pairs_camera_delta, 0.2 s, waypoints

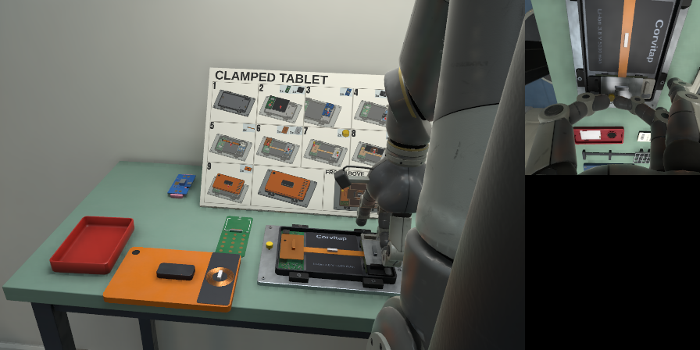R 212 130 716, -2 88 47, 9 -46 88, 5, tips 0 -16 159, 30 100 175, 0 12 161, -30 95 176. Base. Camera 476, 2 -89 -46

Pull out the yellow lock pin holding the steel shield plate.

position x=+0 y=-2 z=+0 grip=-5 thumb thumb_x=+0 thumb_y=+9 thumb_z=-6 index index_x=+0 index_y=+0 index_z=+0 middle middle_x=+0 middle_y=-14 middle_z=-8 ring ring_x=+0 ring_y=-1 ring_z=+0 | base forward=+0 left=+0 turn_left=+0.0
